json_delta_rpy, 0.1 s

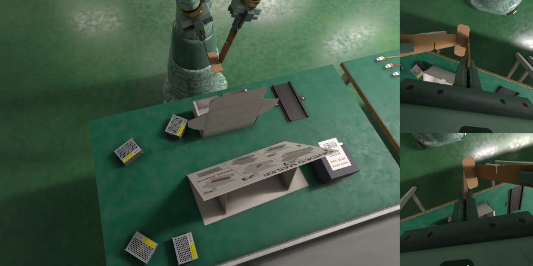R 364 -69 1012, 1 28 -96, 0 96 28, 3. L 361 65 1008, 1 -29 -96, 0 96 -29, 3. Base. Camera 1087 -306 1737, -40 14 -90, 28 96 3

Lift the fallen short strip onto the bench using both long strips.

{"right": {"position": {"x": -0.4, "y": 0.5, "z": 2.2}}, "left": {"position": {"x": 0.2, "y": 0.1, "z": 3.0}}}
